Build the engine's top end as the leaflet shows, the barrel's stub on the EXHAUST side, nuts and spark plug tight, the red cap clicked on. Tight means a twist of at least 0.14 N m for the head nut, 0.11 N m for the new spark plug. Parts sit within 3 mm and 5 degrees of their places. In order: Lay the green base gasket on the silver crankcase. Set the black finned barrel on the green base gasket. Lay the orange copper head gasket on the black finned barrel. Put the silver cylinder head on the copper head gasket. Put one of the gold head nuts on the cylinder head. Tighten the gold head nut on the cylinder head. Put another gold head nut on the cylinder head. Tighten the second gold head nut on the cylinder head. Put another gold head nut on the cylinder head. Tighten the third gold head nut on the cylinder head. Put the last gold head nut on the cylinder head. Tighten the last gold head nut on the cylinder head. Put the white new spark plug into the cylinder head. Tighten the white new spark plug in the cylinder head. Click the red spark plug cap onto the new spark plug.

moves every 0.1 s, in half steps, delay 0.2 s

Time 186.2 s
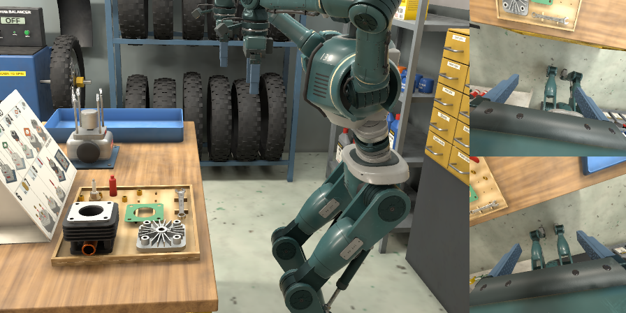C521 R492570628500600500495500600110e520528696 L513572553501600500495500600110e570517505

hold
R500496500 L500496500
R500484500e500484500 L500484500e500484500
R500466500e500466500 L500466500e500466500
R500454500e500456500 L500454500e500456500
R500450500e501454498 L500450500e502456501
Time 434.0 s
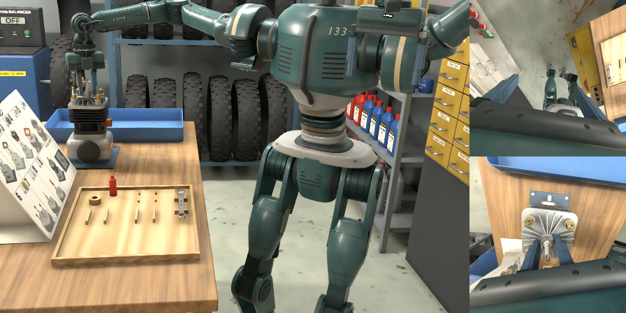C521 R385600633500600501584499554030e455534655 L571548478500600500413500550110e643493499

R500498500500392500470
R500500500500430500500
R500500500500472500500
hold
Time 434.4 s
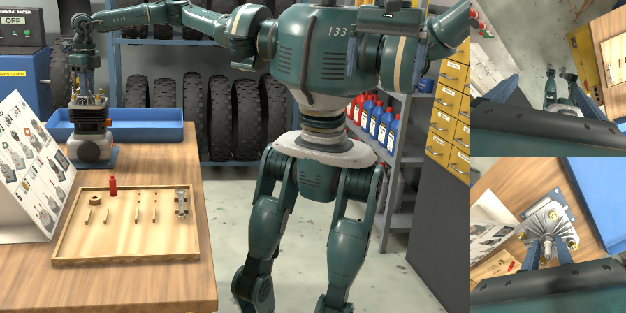C521 R385600633500600501515499599028e455535656 L571548478500600500413500550110e643493499

hold
R498500499500500500500
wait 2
R498500499500546500500e502504501
R498500499500594500500
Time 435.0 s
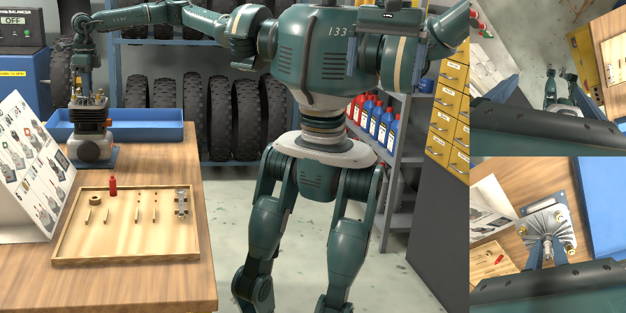C521 R385600633500600501502499600020e455535656 L571548478500600500413500550110e643493499

R498500499500612500500
R500500500500614500500
R500502500500614500500e500498500
R500502500500608500500
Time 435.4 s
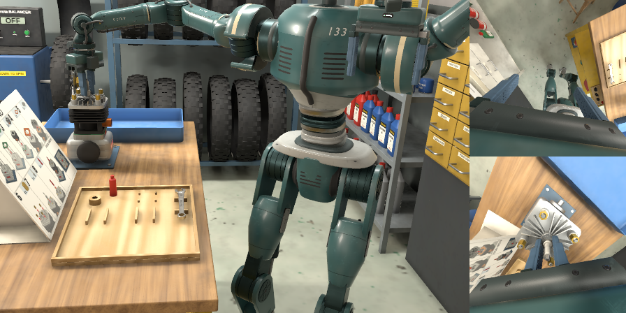C521 R385600633500600501562499578020e455535655 L571548478500600500413500550110e643493499

R500502500500580500500
R500502500500552500500
R500502500500540500500
R500502500501538498500
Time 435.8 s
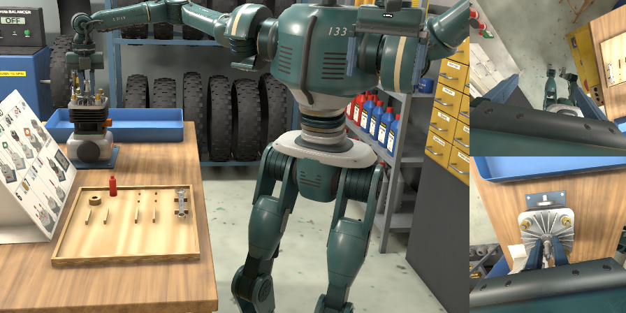C521 R385600633500600501598500521020e455534655 L571548478500600500413500550110e643493499

R500502500501538498500
R500502500502542501500
R500502500502566501500e502500501
R500502500500590500500
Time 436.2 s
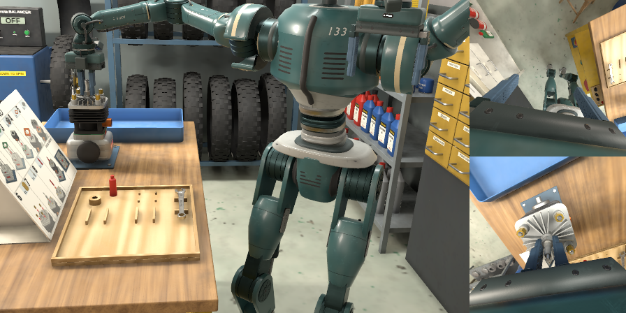C521 R385600633500600501600500492020e455533655 L571548478500600500413500550110e643493499

R500502500500578500500
R500502500501552498500
R501502498500540500500
R501502498500538500500
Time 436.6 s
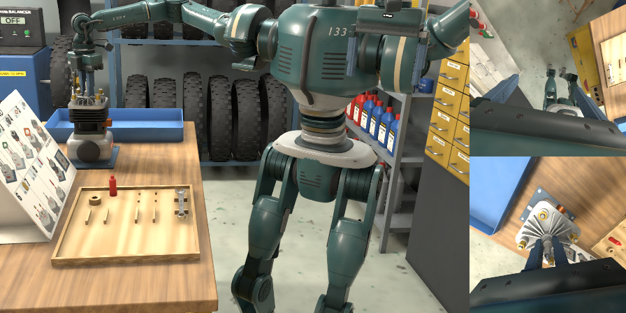C521 R385600633500600501581501441020e455533655 L571548478500600501413500550110e643493499

R503502500501538498500
R503502500500542500500e497504500
R503502500500568500500
R503502500501590498500
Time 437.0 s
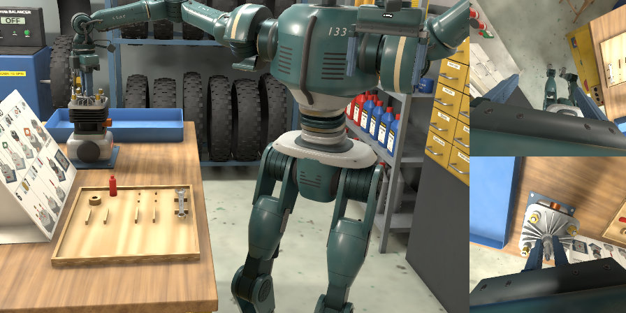C521 R385600633500600501560501420020e455532655 L571548478500600500413500550110e643493499

R503502500501578498500
R501502498501552498500
R501502498501540498500
R503502500500538500500
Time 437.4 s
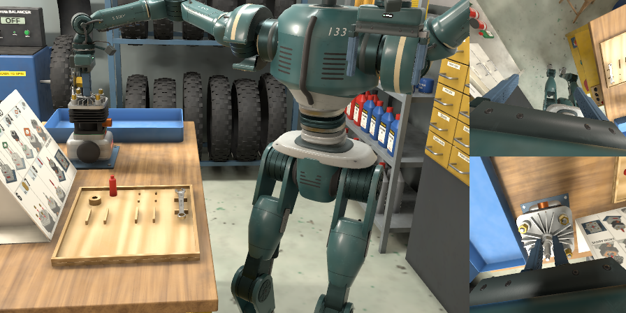C521 R385600633500600501509501400020e455531654 L571548478500600500413500550110e643493499

R503502500500536500500e500504503
R503502500501542498500
R503502500501568498500
R503502500501596498500
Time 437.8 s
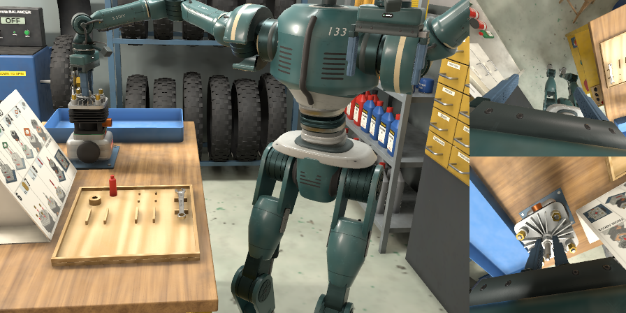C521 R385600633500600501481501402020e455531654 L571548478500600500413500550110e643493499

R503502500501608498500
R503502500501612498500e500496497
R503502500501612498500
R501502498501612498500
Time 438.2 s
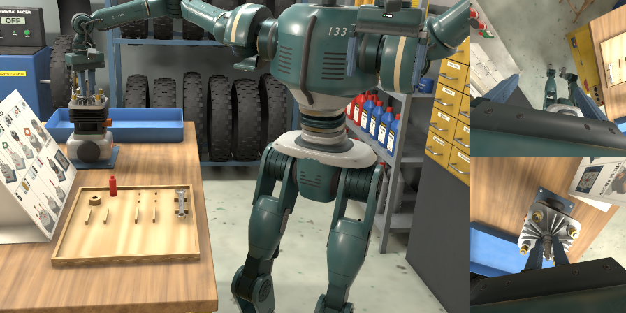C521 R385600633500600501422500438020e455529654 L571548478500600500413500550110e643493499

R501502498501612498500
R501504498501612498500e499490494
R503504500501614498500
R501504498501602498510
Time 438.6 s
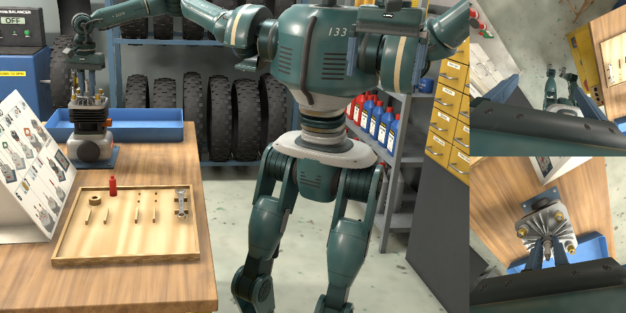C521 R385600633499600501401499517020e455527653 L571548478500600500413500550110e643493499

R501504498501542498500e498502499
R500502500500476500500
R499498502498424499500
R502498501500396500500
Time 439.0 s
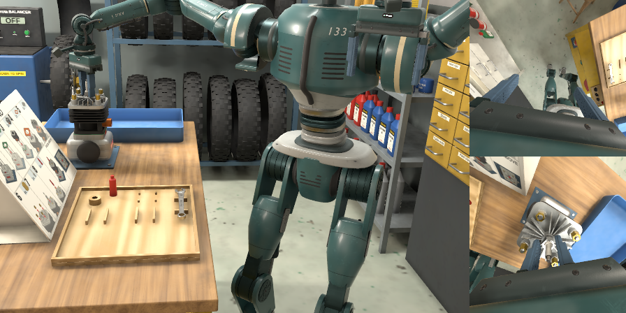C521 R385600633500600501423499564030e454526652 L571548478500600500413500550110e643493499

R500500500500386500500
R500500500500384500500e503514507
R498500499500382500500
R500500500500382500500
